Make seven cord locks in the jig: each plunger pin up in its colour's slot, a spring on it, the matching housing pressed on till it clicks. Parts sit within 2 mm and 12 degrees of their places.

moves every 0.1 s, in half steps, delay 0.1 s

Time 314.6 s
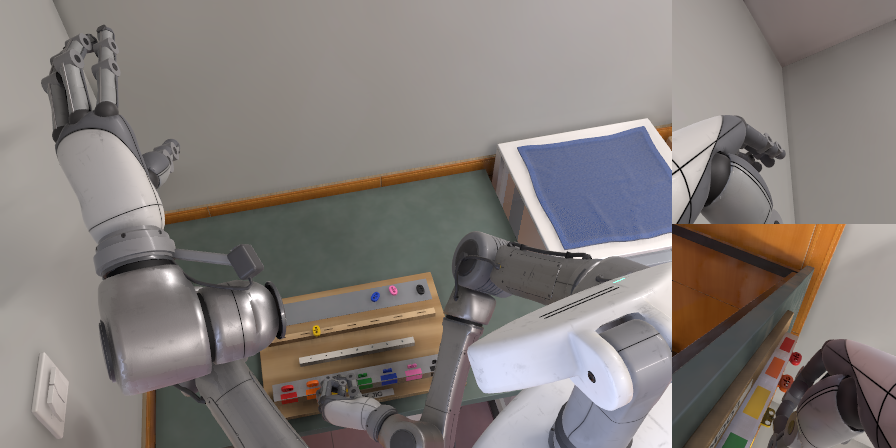C550 R478795401485529594401502484000t519545623i520556624m507548567r489547559e550739423 L446595370496517598537592486104t509510633i525388635m506387635r489387631e441685356

hold
Rt500499500i500502500
Rt500497500i500503500m500499503r500499502
Rt499494500i499506500m500499506r500498505
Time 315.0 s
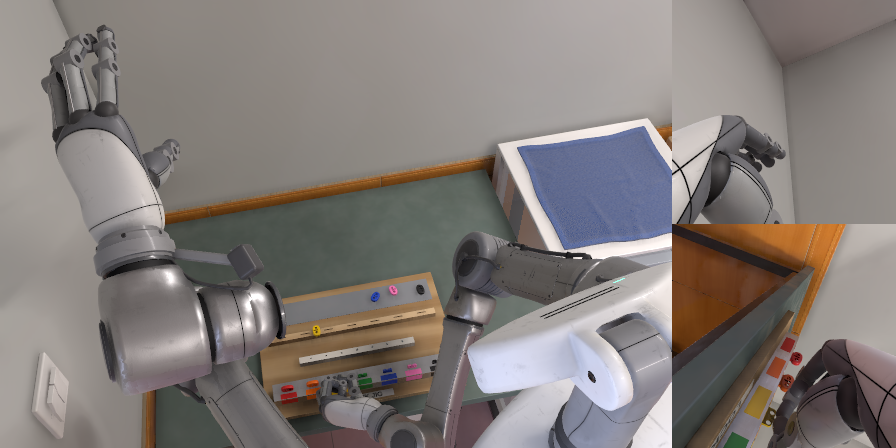C550 R478795401485529594401502484000t519544623i520558624m507548567r489547559e550739423 L446595370496517598537592486104t509510633i525388635m506387635r489387631e441685356

Rm500499506r500498505
Rm499500507r500499506
Rm499500507r500499506
Rm500500502r500499506
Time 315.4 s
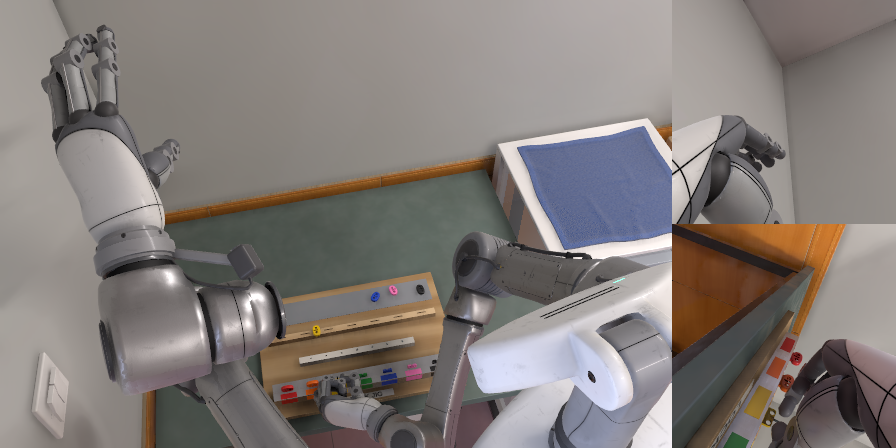C550 R478795401485529594401502484000t518539623i519563624m507547575r489545566e550739423 L446595370496517598537592486104t509510633i525388635m506387635r489387631e441685356

R501494498m500500502r500499504
R502490496t500498499i500501500m500500502
R502484496t499495499i499504500
R502480496498502499500t499492500i499508500m500500502
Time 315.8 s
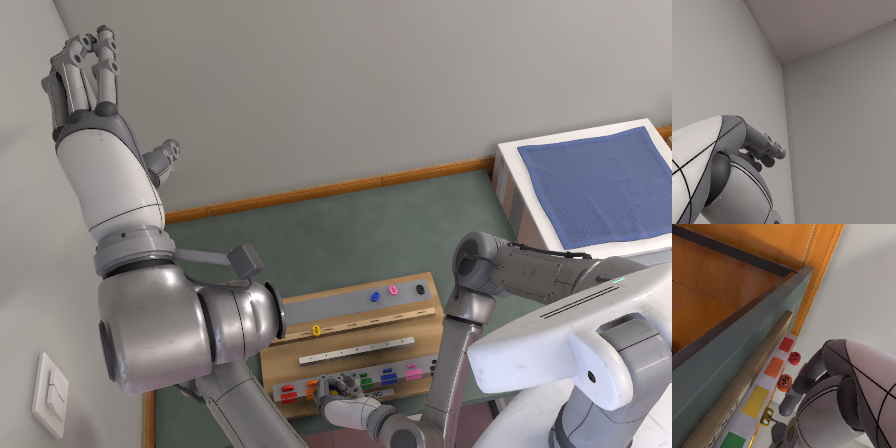C550 R478794400485529594401502484002t518538622i519564624m507547579r489544571e550738423 L446595370496517598537592486104t509510633i525388635m506387635r489387631e441685356

R499482502488510497500t498490500i498509500
R494488510476520496500i499507500m500500501
R488490523460532497500e510500506
R485488533446544500500e517502507
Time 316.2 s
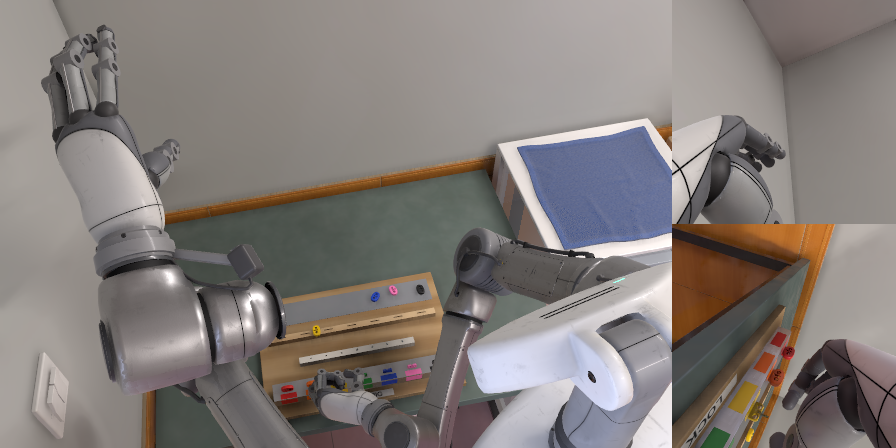C550 R477791402495541591400502494017t516528622i517574624m507547580r489544571e551738424 L446595370496517598537592486104t509510633i525388635m506387635r489387631e441685356

R484488539439550505500e524506505
R484490543437552511500e530510506
R484490543439552518500e535514504
R488490545441554523500e540518501
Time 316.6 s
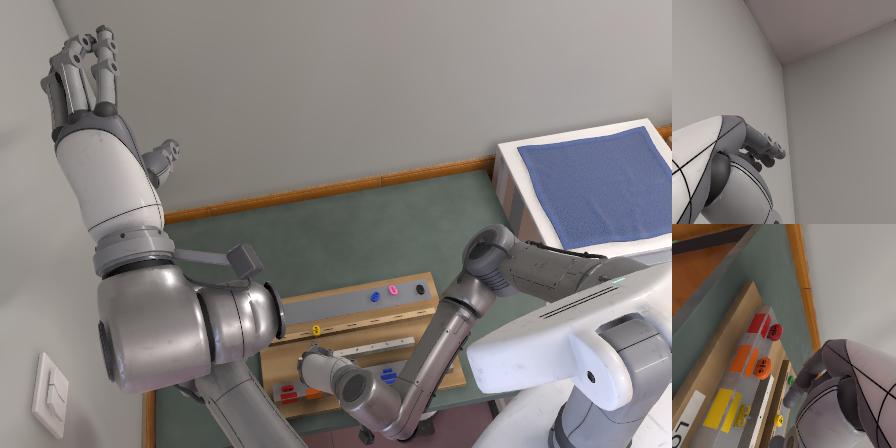C550 R474791409521577561404503529018t516527622i517574624m507547580r489544571e557740425 L446595370496517598537592486104t509510633i525388635m506387635r489387631e441685356

R490492546442554530500e548522500
R494494545446554536500e553526498
R496494546452554543500e560530490
R497496544457554547500e564536481
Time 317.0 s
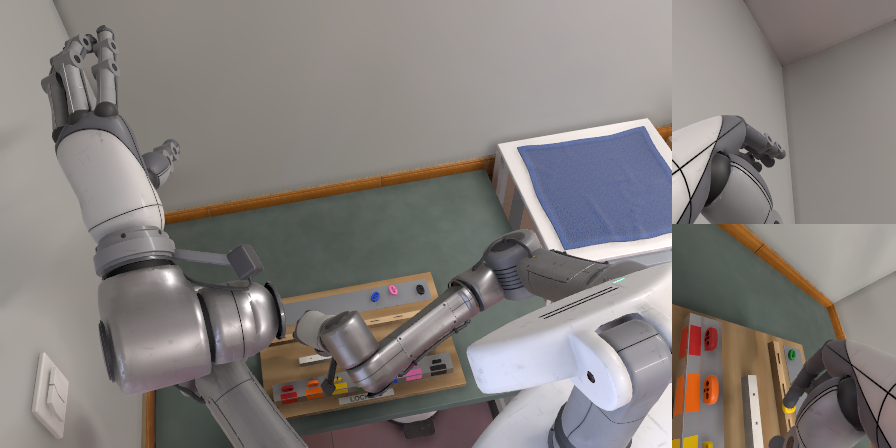C550 R472791417516597515423503564018t516527622i517574624m507547580r489544571e568745425 L446595370496517598537592486104t509510633i525388635m506387635r489387631e441685356

R498498542460554551500e566544471
R499500539465554555500e566552460
R500502537471556560500e563558446
R502504533478554558500
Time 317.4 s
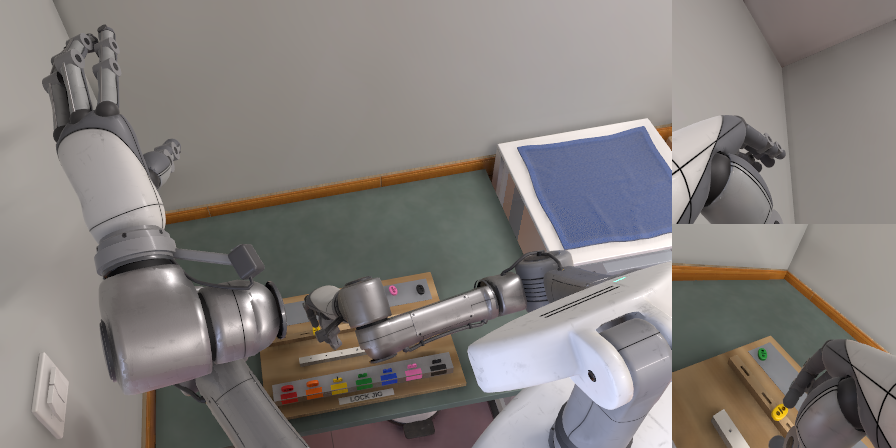C550 R470790425479597487453502588018t516527622i517574624m507547580r489544571e582756417 L446595370496517598537592486104t509510633i525388635m506387635r489387631e441685356

R500512526486546550500
R500522517494536541500
R499534508498522525500
R500542500500510511500
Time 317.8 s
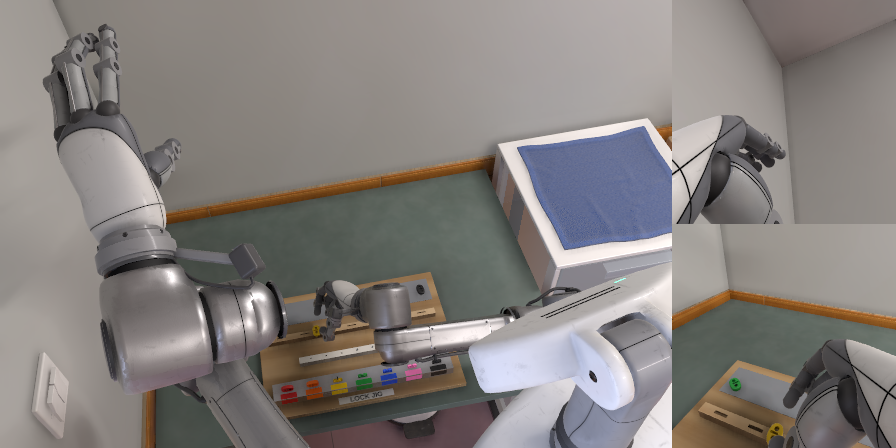C550 R468793431445583489482501598018t516527622i517574624m507547580r489544571e589765403 L446595370496517598537592486104t509510633i525388635m506387635r489387631e441685356

R499534497
R499520497e500502496
R502508496502500501500e499498502
hold
